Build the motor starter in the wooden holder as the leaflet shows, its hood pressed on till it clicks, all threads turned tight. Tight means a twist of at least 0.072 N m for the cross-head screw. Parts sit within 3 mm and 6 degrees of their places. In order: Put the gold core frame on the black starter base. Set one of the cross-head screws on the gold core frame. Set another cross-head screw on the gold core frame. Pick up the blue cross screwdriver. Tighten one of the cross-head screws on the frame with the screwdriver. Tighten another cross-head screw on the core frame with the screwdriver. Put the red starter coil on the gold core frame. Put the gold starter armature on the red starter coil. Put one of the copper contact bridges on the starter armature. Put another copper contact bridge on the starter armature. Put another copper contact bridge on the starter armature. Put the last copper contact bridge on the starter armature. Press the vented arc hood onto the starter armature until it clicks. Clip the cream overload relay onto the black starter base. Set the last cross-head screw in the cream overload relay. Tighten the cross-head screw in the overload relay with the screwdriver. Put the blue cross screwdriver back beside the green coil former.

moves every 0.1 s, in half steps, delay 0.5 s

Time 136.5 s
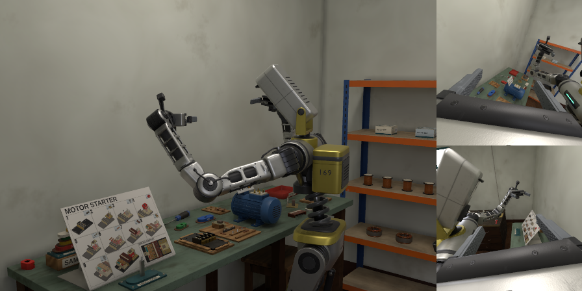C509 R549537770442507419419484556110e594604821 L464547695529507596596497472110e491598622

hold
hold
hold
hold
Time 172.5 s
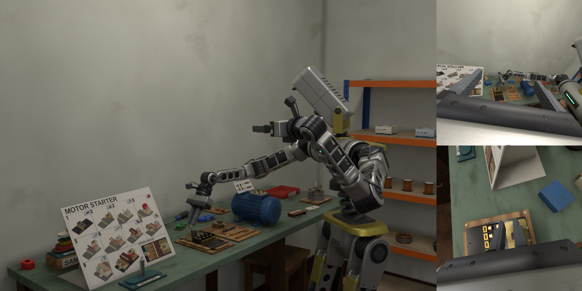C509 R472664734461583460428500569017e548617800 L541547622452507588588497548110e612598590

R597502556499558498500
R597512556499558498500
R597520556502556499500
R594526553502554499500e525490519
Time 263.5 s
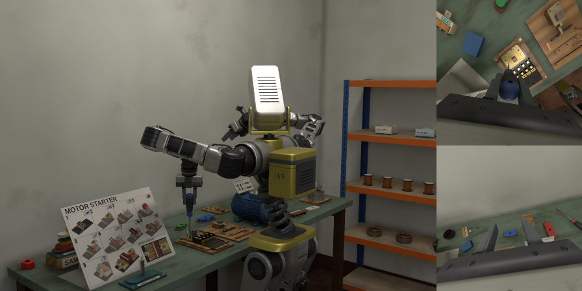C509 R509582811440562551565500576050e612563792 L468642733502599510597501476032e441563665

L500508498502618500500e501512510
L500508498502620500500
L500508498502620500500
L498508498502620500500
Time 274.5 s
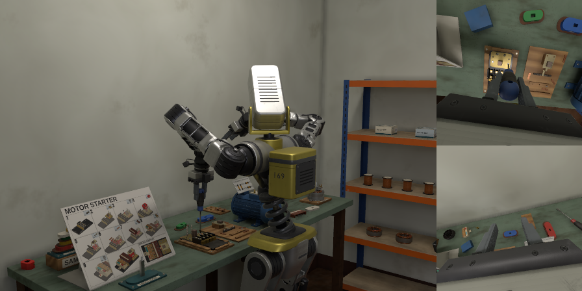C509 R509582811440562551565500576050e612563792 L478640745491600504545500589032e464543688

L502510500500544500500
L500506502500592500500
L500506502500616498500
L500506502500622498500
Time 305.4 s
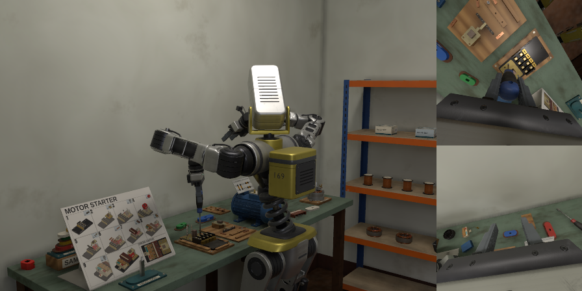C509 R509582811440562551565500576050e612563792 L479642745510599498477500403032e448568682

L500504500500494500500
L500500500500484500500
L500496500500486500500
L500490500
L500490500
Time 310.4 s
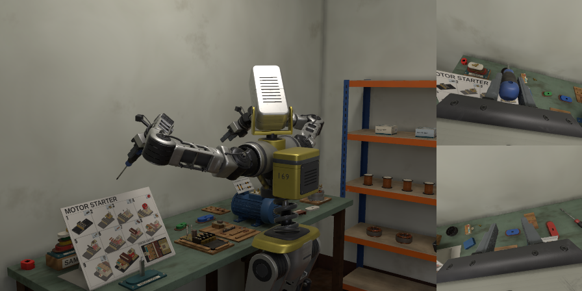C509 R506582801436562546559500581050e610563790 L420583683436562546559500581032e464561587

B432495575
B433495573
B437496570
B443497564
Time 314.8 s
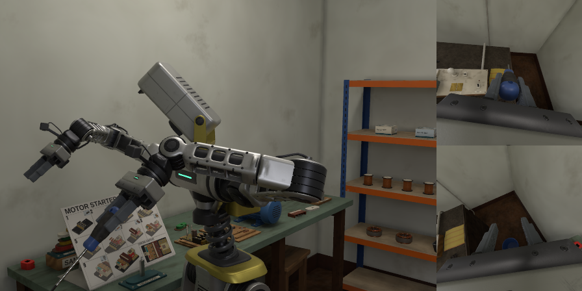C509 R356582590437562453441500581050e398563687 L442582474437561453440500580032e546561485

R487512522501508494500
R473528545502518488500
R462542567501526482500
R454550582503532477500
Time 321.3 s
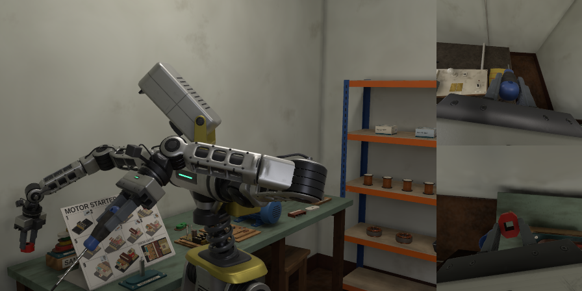C509 R319659665477597509539500592037e395580686 L442582474436561453441500581032e546562485

R531404479503492508500
R535406478503492508500
R540408474501492508500
R542412471501492508500
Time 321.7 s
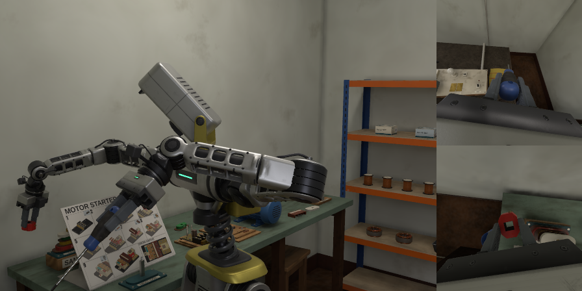C509 R323637663472596510535500594037e401578694 L442582474436561453441500581032e546562485

R538426474503494508500
R529444481503496506500
R515470490
R505490495
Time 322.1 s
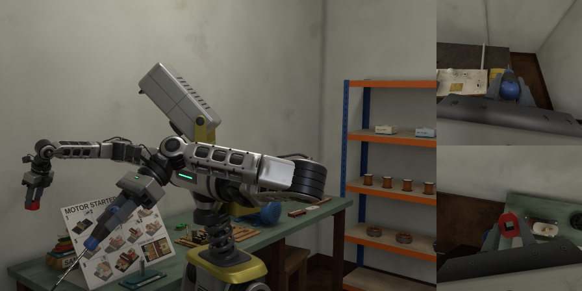C509 R330617658466593511530500595037e405578697 L442582474436561453441500581032e546562485

hold
hold
B499500500
B495500500
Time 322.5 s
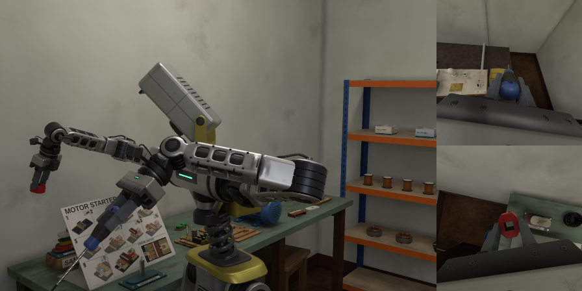C509 R337602654460591511526500597037e405577698 L442582474436561453441500581032e546562485

B488500499
B478500498
B469500497
B461500496
B453500495
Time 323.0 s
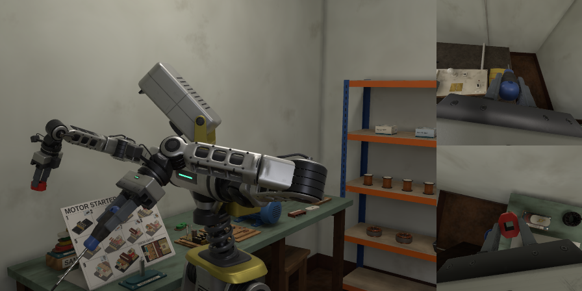C509 R338602654461591511526500597037e406577698 L442582474436561453441500581032e547562486

B446500494
B441501494
B437501494
R500498500 B433500494
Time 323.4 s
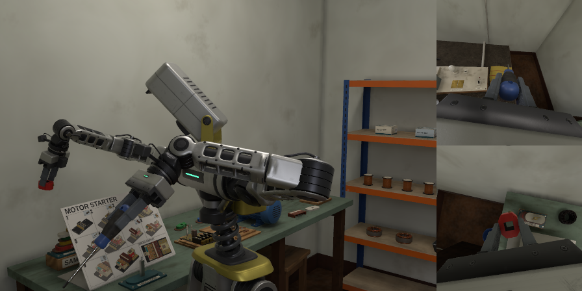C509 R346602661461591511527500596037e416577706 L449582480436562454441500581032e556562493

B430500493
B429500493
B429501493
B430501493
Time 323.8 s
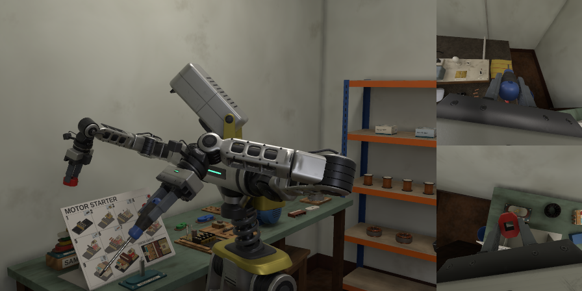C509 R369602679461591512528500596037e438577721 L469582497435561455443500582032e574562506

B433501493
B436500494
B441500494
B446500495
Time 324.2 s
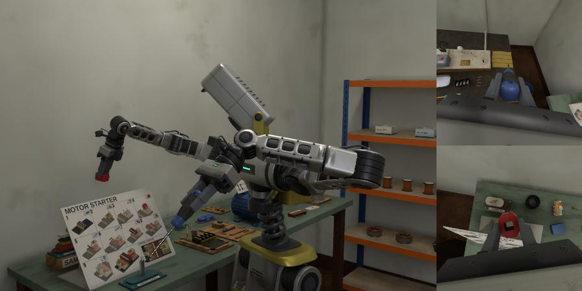C509 R392602697461591512530500595037e465577740 L488582513434561456444500583032e596562522

B453500495
B460500496
B468500497
B477500498
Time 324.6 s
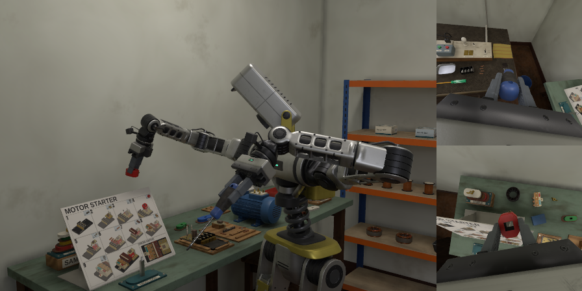C509 R417602716461591513532500595037e490577757 L510582530434561457446500584032e617562536

B486500499
B495500498
B500500493
B501500482
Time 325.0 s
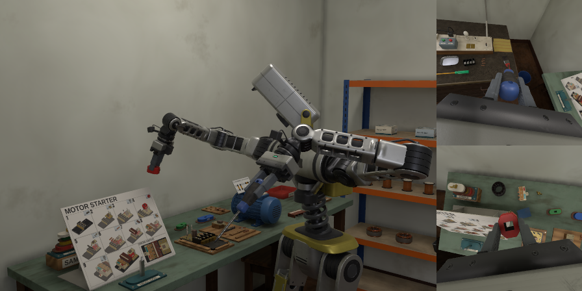C509 R435602729462591514533500594037e506577767 L526582542433561458447500585032e631562545

B500500470
R503500503 L499498504 B499500458
R501500504 B499500447
B500500438
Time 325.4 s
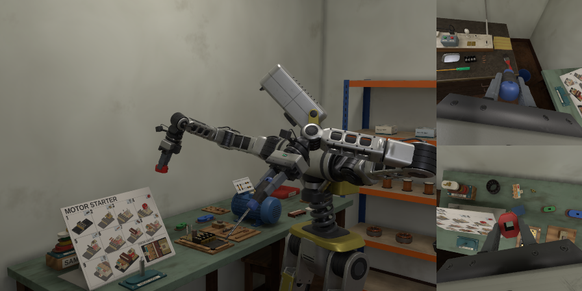C509 R439602732462591514534500594037e510577770 L527582544433561459448500585032e632562547

R501498502 B500500431
B500500426
B500500423
R501500502 B500500421
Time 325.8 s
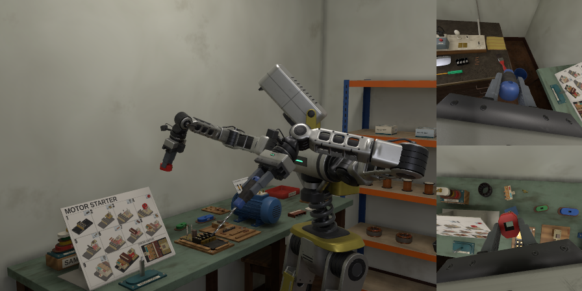C509 R445602747463591518543500590037e522577779 L515582551429561466456500590032e617561543

L498500501 B500500421
B500500424
B500500429
B500500435
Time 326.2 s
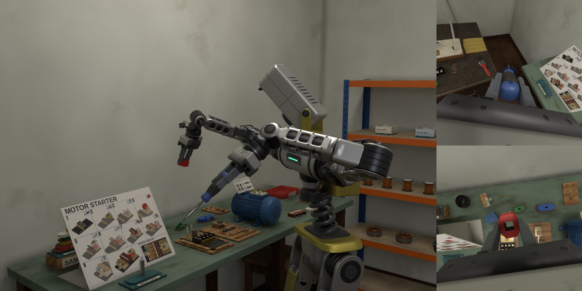C509 R468602780468591526563500578037e547577792 L490582573423561483479500598032e590561541

B500500443
L501500499 B500500453
R500500497 B500500464
R498498496 L502498497 B500500476
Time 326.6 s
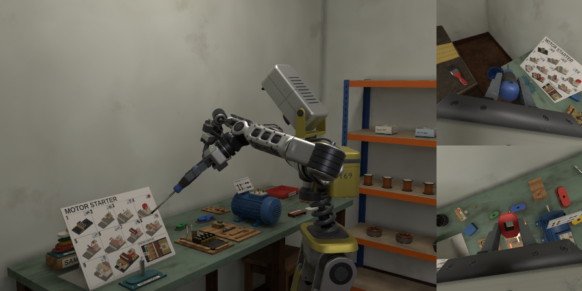C509 R496602806475591532579500562037e576577800 L470582600421562501501500600032e561561546

R497498498 B500500489
L501500496
R498500499 L499500497
hold
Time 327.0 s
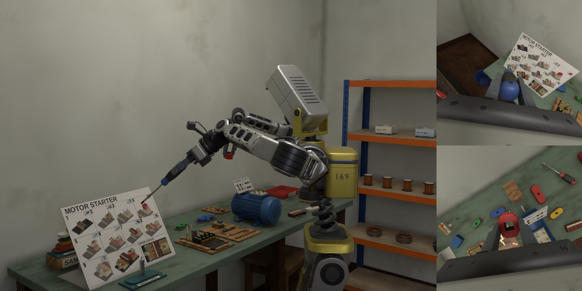C509 R515602818479591535586500550037e595577801 L462582617422561511515500599032e543561552

hold
R487500476498498499500
R472502449497494498500
R456504426497490498500
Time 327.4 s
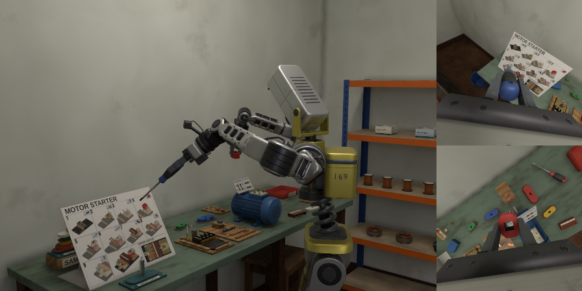C509 R519602820481591536588500548037e597577801 L461582620422561514518500598032e541562553

R448510413497488498500
R446516406495488497500
R446524406494488498500
R448532410494488498500
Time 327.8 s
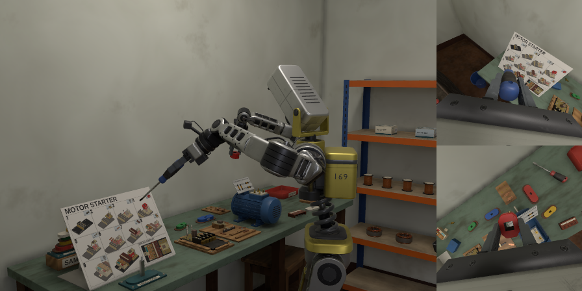C509 R516602815481592535587500550037e595576801 L461582621422561514518500598032e541562553

R451542413495488497500e437484485
R453550416495490497500e437486483
R454558419497490498500e439494482
R458566424497490498500e439500479
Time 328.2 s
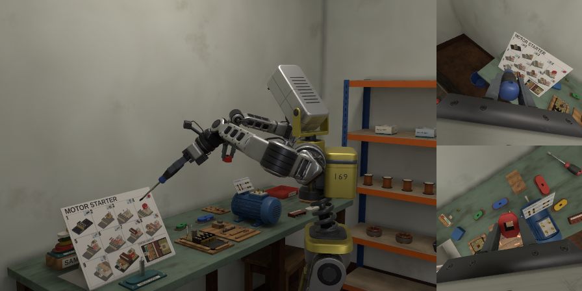C509 R506605798480593531583499556037e583571800 L461582620422561514518500598032e541562553

R460570428497490498500
R461574434494492498500
R462578435496492499500
R464580436497492498500
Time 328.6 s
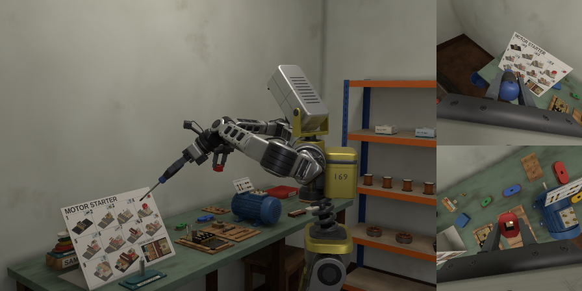C509 R496614780480595526578499562037e570569797 L461582620422561514518500598032e541562553

R465582439497492498500
R465584442497492498500
R467586443498492499500
R467586443498492499500
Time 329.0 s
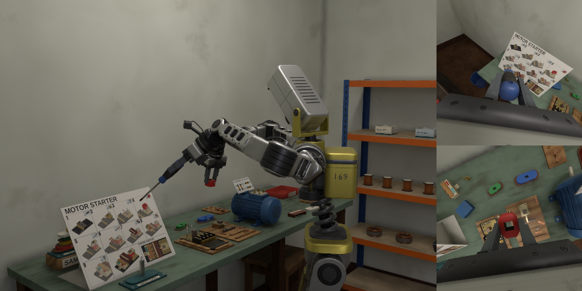C509 R486632763480596521573500568037e556572792 L461582621422561514518500598032e541562553

R470582445498494499500e449536450
R476568454498494499500
R481550467498496499500
R490530483
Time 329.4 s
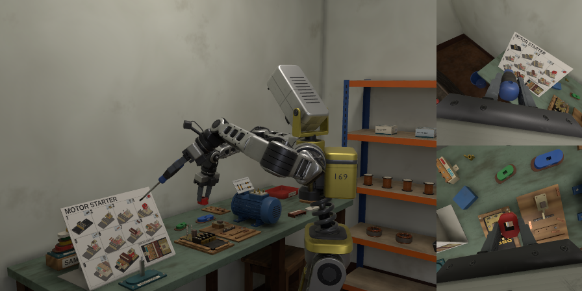C509 R478650750481596518569500572037e544579784 L461582621422561514518500598032e541562553

R496512492499498502500
R498502496
hold
hold
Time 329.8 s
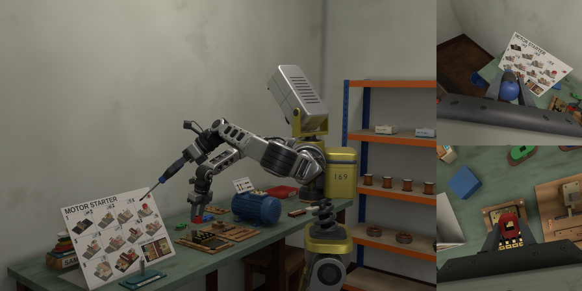C509 R473665741482597517566499575037e535587774 L461582620422561514518500598032e541562553

hold
hold
R500502500
R501504498499500497500
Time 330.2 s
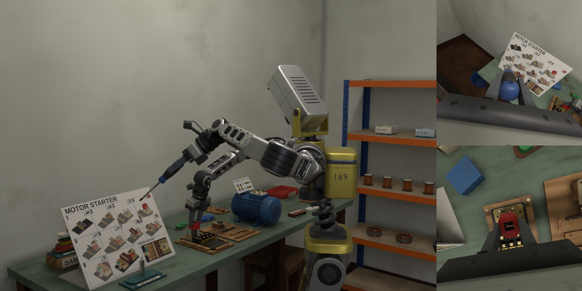C509 R472667739481597516566500575037e535588774 L461582621422561514518500598032e541562553

R501508498
R499510497
R500512500
R500514500
R500516500
R500516500
R500516500
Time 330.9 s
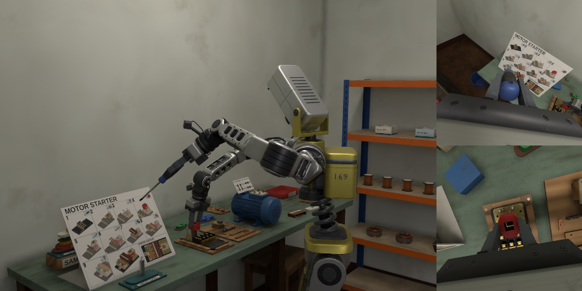C509 R472669739482597516566500576037e534589773 L461582620422561514518500598032e541562553

R500516500
R500516500
R500516500
R501516498
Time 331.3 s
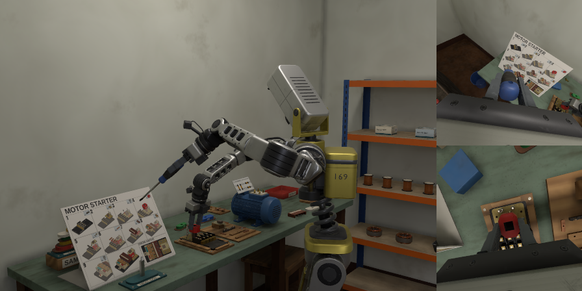C509 R472671739482597516566500575037e534590772 L461582620422561514518500598032e541562553

R500514500
R500508500
R502504501
hold
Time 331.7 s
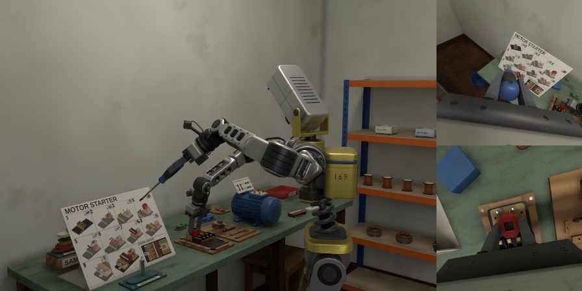C509 R472675739482597516566500575037e533592771 L461582620422561514518500598032e541562553

hold
R502504501501500498513
hold
hold
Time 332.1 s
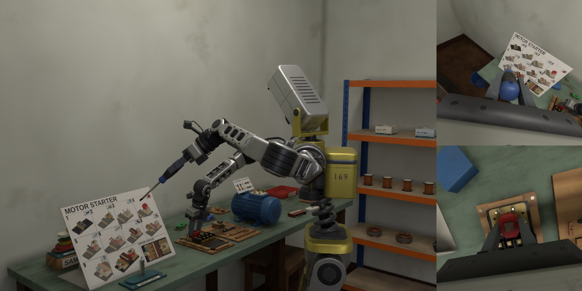C509 R472677739482597516566500575037e533593771 L461582620422561514518500598032e541562553

hold
R501490498
R501476498
R501458498
R504444498
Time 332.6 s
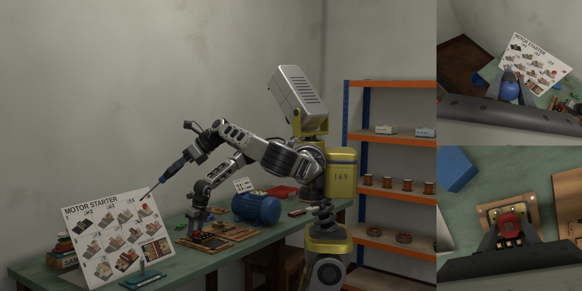C509 R472678739482597516566499575050e533594771 L461582620422561514518500598032e541562553

R503440495
R504450498
R502466497
hold
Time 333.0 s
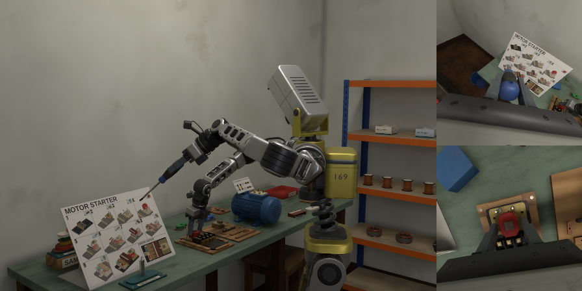C509 R472674739482597516566499575050e534591772 L461582620422561514518500598032e541562553

R500498500
hold
hold
R515494517502500504500
